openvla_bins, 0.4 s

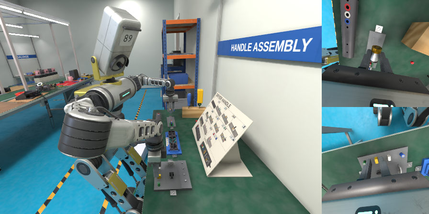R -19 272 637, 5 93 35, 0 -35 94, 23. L 76 24 1172, 5 94 35, 100 -5 -1, 26. Base. Camera 524, -4 -94 -35

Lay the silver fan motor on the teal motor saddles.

128 128 128 128 128 128 54 126 144 61 128 128 128 37 128 128 128
